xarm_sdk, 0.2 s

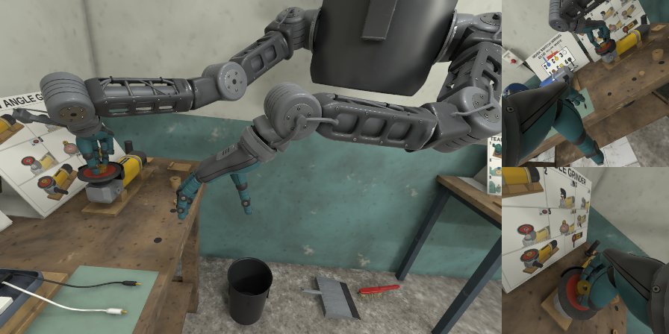R 554 -554 130, -2 -3 -100, -78 -62 3, 28, tips 13 25 124, 24 67 125, 7 69 125, -11 43 56. L 577 -175 164, 0 0 -100, -46 89 0, 96, tips 15 12 123, 21 -106 124, 4 -106 125, -13 -107 122. Base. Camera 890 15 427, -83 -35 -43, -43 90 10
right.set_servo_cartesian([554.3, -554.2, 130.3, 178.1, -0.4, -51.6])
right.set_gripper_position(244)
right.move_thumb(12.5, 25.3, 123.8)
right.move_index(23.8, 66.9, 125.2)
right.move_middle(6.6, 68.8, 125.1)
right.move_ring(-10.7, 42.8, 56.1)
left.set_servo_cartesian([576.8, -174.6, 163.8, 179.7, 0.1, -152.4])
left.set_gripper_position(850)
left.move_thumb(15.1, 12.0, 123.1)
left.move_index(21.1, -105.7, 124.2)
left.move_middle(4.0, -106.2, 125.3)
left.move_ring(-12.5, -106.9, 121.5)
base.move(0.0, 0.0, 0.0)

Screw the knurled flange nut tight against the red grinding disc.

right.set_servo_cartesian([554.0, -555.2, 128.2, 177.6, -0.7, -44.6])
right.set_gripper_position(232)
right.move_thumb(12.5, 23.3, 123.8)
right.move_index(23.8, 68.9, 125.2)
right.move_middle(6.6, 69.8, 125.1)
right.move_ring(-10.8, 42.9, 56.1)
left.set_servo_cartesian([576.6, -174.8, 163.8, 179.7, 0.1, -152.4])
base.move(0.0, 0.1, 0.0)
